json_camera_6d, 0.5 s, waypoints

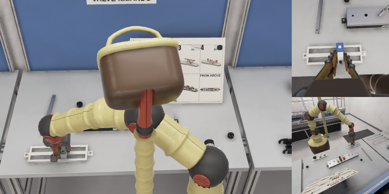R -329 208 1659, -3 39 92, 100 -3 4, 21. Base. Camera 1386, 1 -70 -72
{"arm": {"position": [-0.329, 0.208, 1.659], "rotation": [-0.039, -0.922, 0.385, 0.999, -0.026, 0.040], "gripper": 0.021}, "base": [0.000, 0.000, 0.000]}

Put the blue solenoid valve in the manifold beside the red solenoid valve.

{"arm": {"position": [-0.269, 0.134, 1.652], "rotation": [-0.038, -0.922, 0.384, 0.999, -0.025, 0.040], "gripper": 0.014}, "base": [0.000, 0.000, 0.000]}
